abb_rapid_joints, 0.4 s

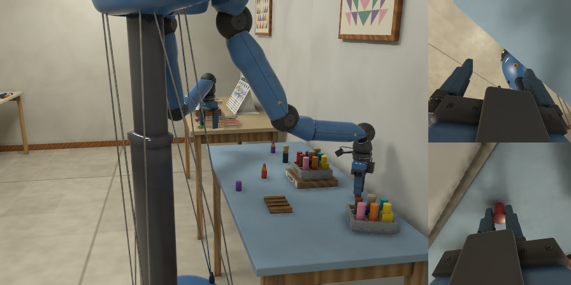R joints 26 24 60 0 -83 44, 521 -426 34, 0 0 -100, -94 -35 0, 23. L joints 25 6 108 0 -114 -25, 424 375 162, 0 0 -100, 0 -100 0, 94. Torso joints 786. Base. Camera -768 -1193 625, 59 76 -27, 79 -62 -1
T_ROB_R: MoveAbsJ [25.6,23.5,59.5,0.2,-83.2,43.8], vmax, fine, tool0;
T_ROB_R: g_MoveTo 22.8;
T_ROB_L: MoveAbsJ [24.9,5.7,107.8,0.0,-113.5,-24.9], vmax, fine, tool0;
T_ROB_L: g_MoveTo 94.0;
Set_torso [786.2];
Set_base [0.0,0.0,0.0];

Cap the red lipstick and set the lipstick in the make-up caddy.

T_ROB_R: MoveAbsJ [23.8,14.0,85.6,0.0,-99.6,44.8], vmax, fine, tool0;
T_ROB_R: g_MoveTo 14.3;
T_ROB_L: MoveAbsJ [25.0,5.7,107.8,0.0,-113.5,-24.9], vmax, fine, tool0;
